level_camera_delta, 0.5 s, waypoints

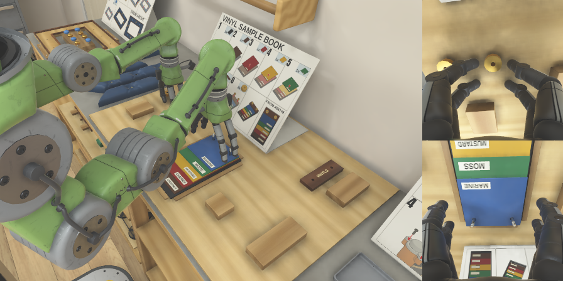R 19 594 676, 0 100 -1, -59 0 80, 126, tips 18 -74 147, 18 73 147, -18 73 147, -18 -73 147. L -122 642 929, 0 100 0, 48 0 -87, 40, tips 18 28 146, 18 -28 146, -18 -27 146, -18 28 146. Base. Camera 1447, 1 66 75, 100 -2 0

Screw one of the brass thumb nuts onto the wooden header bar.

R500488500500500500500t500500499i500501499m500501499r500500500 L500500500500500500501t500501499i500500500m500500500r500500500 B500500500
